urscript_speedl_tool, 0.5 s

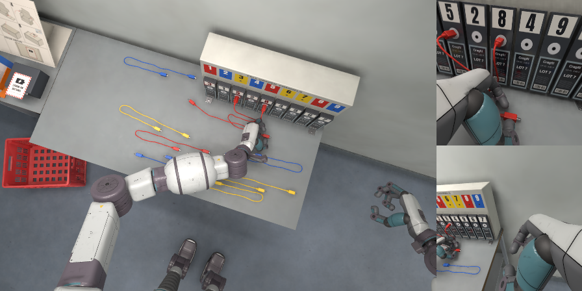R 498 1024 -25, -57 80 17, 38 7 92, 13, tips 24 34 133, 26 82 135, 9 54 93. L 187 1281 244, 59 80 9, 14 1 -99, 13, tips 24 -35 133, 26 -82 135, 9 -54 93. Base. Camera 1286, -1 99 15, 100 1 0

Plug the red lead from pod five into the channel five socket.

speedl(in_tool([0.000, 0.000, 0.000, 0.00, 0.00, 0.00]), a=5) # right
rq_move(226) # right
set_thumb([0.000, 0.000, 0.000]) # right
set_index([0.000, 0.000, 0.000]) # right
set_middle([0.000, 0.000, 0.000]) # right
speedl(in_tool([-0.006, -0.002, 0.014, 0.00, 0.00, 0.00]), a=5) # left
rq_move(226) # left
set_thumb([0.000, 0.000, 0.000]) # left
set_index([0.000, 0.000, 0.000]) # left
set_middle([0.000, 0.000, 0.000]) # left
set_base([0.000, 0.000, 0.000])
